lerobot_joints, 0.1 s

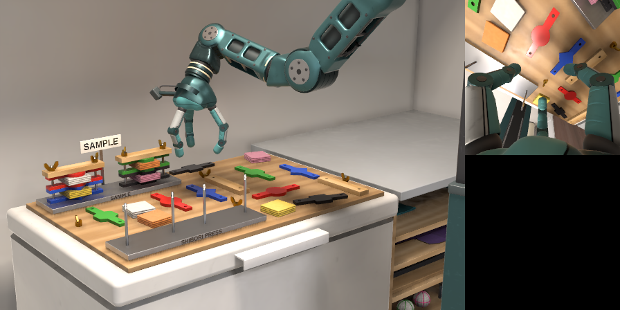R joints 0 34 71 41 -100 103, 566 74 153, -1 0 -100, -5 -100 0, 81, tips 0 -50 153, 42 24 152, -42 24 152. Torso joints 827. Base. Camera -606 1313 618, 63 -73 -27, -76 -65 -1
{"j1.pos": -0.5, "j2.pos": 34.2, "j3.pos": 71.1, "j4.pos": 40.6, "j5.pos": -99.9, "j6.pos": 102.5, "grip.pos": 55, "thumb_x.pos": 0.0, "thumb_y.pos": -49.5, "thumb_z.pos": 152.6, "index_x.pos": 42.3, "index_y.pos": 24.4, "index_z.pos": 152.4, "middle_x.pos": -42.2, "middle_y.pos": 24.4, "middle_z.pos": 152.4, "t1.pos": 827.4, "forward.pos": 0.0, "left.pos": 0.0, "turn_left.pos": 0.0}

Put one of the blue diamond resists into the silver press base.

{"j1.pos": -0.6, "j2.pos": 33.9, "j3.pos": 71.8, "j4.pos": 40.5, "j5.pos": -100.1, "j6.pos": 102.8, "grip.pos": 56, "thumb_x.pos": 0.0, "thumb_y.pos": -49.5, "thumb_z.pos": 152.7, "index_x.pos": 43.0, "index_y.pos": 25.1, "index_z.pos": 152.4, "middle_x.pos": -43.0, "middle_y.pos": 25.1, "middle_z.pos": 152.4, "t1.pos": 827.4, "forward.pos": 15.9, "left.pos": -0.5, "turn_left.pos": -4.2}
